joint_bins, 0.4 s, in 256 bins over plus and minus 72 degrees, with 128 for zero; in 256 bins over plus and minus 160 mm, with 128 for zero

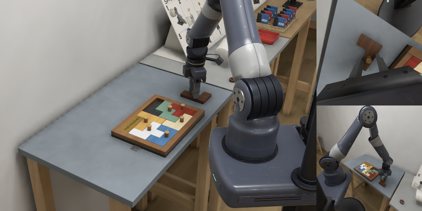R joints 76 46 96 0 38 -85, 163 -412 30, 0 0 -100, -16 99 0, 40. Torso joints 550. Base. Camera 409 981 887, -7 -83 -55, -100 7 1

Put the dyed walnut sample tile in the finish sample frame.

128 128 128 128 128 128 0 128 128 128 128
